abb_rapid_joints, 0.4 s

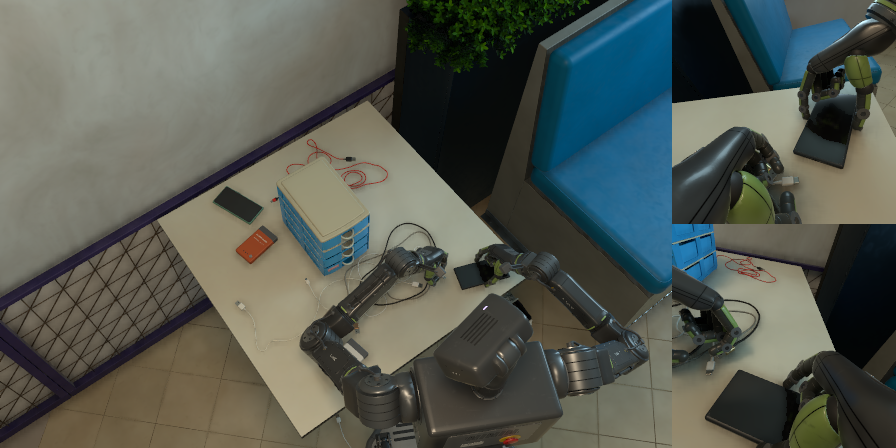R joints 17 45 -24 118 -130 63 -141, 451 -166 14, -4 42 -91, 99 13 2, 46, tips 18 4 124, 15 86 126, 7 45 63, -10 43 56, -22 42 51. L joints 46 22 -56 100 55 -66 28, 453 -40 18, -23 -28 -93, -79 62 1, 11, tips 17 -28 106, 17 -65 108, 7 -43 74, -10 -41 64, -21 -39 59. Torso joints 311. Base. Camera -373 341 1812, 50 -5 -86, -15 -99 -2
T_ROB_R: MoveAbsJ [17.4,45.1,-24.4,117.7,-130.3,63.5,-141.2], vmax, fine, tool0;
T_ROB_R: g_MoveTo 46.1;
T_ROB_R: Set_thumb [18.0,3.9,124.3];
T_ROB_R: Set_index [15.0,85.5,125.7];
T_ROB_R: Set_middle [6.6,44.5,62.8];
T_ROB_R: Set_ring [-10.3,43.2,56.1];
T_ROB_R: Set_little [-21.9,42.0,51.3];
T_ROB_L: MoveAbsJ [46.2,22.4,-55.5,99.9,55.2,-66.1,27.7], vmax, fine, tool0;
T_ROB_L: g_MoveTo 10.8;
T_ROB_L: Set_thumb [17.2,-28.4,106.4];
T_ROB_L: Set_index [17.4,-65.4,107.5];
T_ROB_L: Set_middle [6.6,-43.1,74.0];
T_ROB_L: Set_ring [-9.9,-41.3,64.3];
T_ROB_L: Set_little [-21.4,-39.0,59.3];
Set_torso [311.0];
Set_base [0.0,0.0,0.0];

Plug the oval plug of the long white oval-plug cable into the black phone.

T_ROB_R: MoveAbsJ [17.0,44.9,-24.7,117.4,-130.6,63.1,-141.4], vmax, fine, tool0;
T_ROB_R: g_MoveTo 31.2;
T_ROB_R: Set_thumb [16.1,17.4,124.3];
T_ROB_R: Set_index [16.0,73.0,124.7];
T_ROB_R: Set_middle [6.6,44.0,63.5];
T_ROB_R: Set_ring [-10.7,42.8,55.6];
T_ROB_R: Set_little [-21.3,41.5,51.7];
T_ROB_L: MoveAbsJ [50.5,20.3,-55.8,89.6,71.2,-67.1,5.1], vmax, fine, tool0;
T_ROB_L: Set_thumb [17.2,-28.4,105.8];
T_ROB_L: Set_index [17.0,-65.5,107.5];
T_ROB_L: Set_middle [6.6,-43.5,74.6];
T_ROB_L: Set_ring [-9.9,-40.3,65.3];
T_ROB_L: Set_little [-21.1,-39.3,58.9];
Set_base [-0.1,-0.1,0.0];
